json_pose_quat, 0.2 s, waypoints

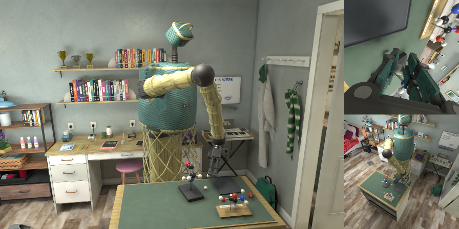R 571 -40 96, 50 -58 -64, 57 -34 75, 20. Camera 1572 -811 769, -86 44 -25, 46 89 -1
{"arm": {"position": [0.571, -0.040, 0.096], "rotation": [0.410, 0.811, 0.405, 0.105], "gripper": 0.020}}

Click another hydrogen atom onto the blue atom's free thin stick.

{"arm": {"position": [0.553, -0.064, 0.096], "rotation": [0.416, 0.740, 0.526, 0.050], "gripper": 0.000}}
